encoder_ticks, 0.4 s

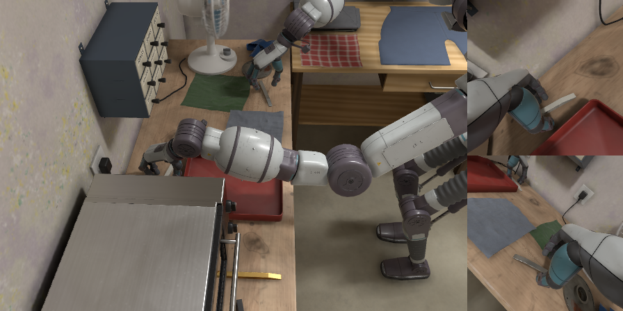R joints 86 58 -71 119 43 -63 49, 692 -193 871, 3 0 -100, 96 27 3, 47, tips 21 24 153, 30 91 154, 6 91 154. L joints 78 13 -13 58 25 -69 -10, 1001 246 841, 2 0 -100, -97 23 -2, 47, tips 22 -24 153, 30 -92 155, 6 -92 154. Torso joints 436. Base. Camera 677 1075 1855, 8 -67 -74, -100 -7 -4
3022,2711,1240,3402,2542,1330,2601,47,21,24,153,30,91,154,6,91,154,2934,2194,1905,2712,2330,1264,1937,47,22,-24,153,30,-92,155,6,-92,154,436,0,0,2048

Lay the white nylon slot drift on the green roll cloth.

3015,2710,1238,3398,2534,1337,2602,47,21,24,153,30,92,155,6,91,154,2934,2194,1905,2711,2330,1265,1936,47,21,-24,153,30,-91,155,6,-92,154,436,0,0,2048
